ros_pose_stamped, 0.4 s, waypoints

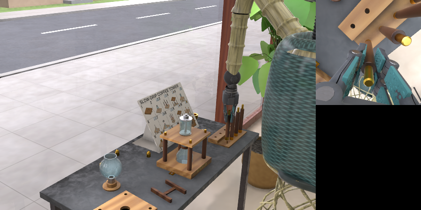R 483 -407 163, 0 -1 -100, -90 -44 1, 18. Base. Camera -118 1305 919, 49 -79 -36, -85 -53 1
pose: {position: {x: 0.4832, y: -0.4071, z: 0.1633}, orientation: {x: 0.848, y: -0.529, z: 0.000, w: 0.003}}
gripper: {position: 0.0182}
base: {forward: 0.0000, left: 0.0000, turn_left: 0.000}

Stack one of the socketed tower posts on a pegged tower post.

pose: {position: {x: 0.5629, y: -0.3133, z: 0.2611}, orientation: {x: 0.886, y: -0.464, z: -0.001, w: 0.002}}
gripper: {position: 0.0003}
base: {forward: -0.0001, left: 0.0000, turn_left: 0.000}
